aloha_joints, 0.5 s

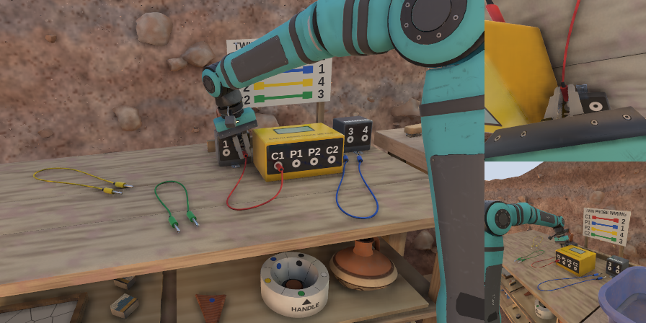R joints -41 10 97 -15 76 28, 611 403 51, 14 -21 -97, -28 93 -24, 12. Camera -267 306 355, 93 11 -35, 10 -99 -5
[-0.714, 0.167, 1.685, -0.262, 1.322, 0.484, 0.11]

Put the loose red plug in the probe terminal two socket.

[-0.705, 0.191, 1.655, -0.262, 1.324, 0.473, 0.00]
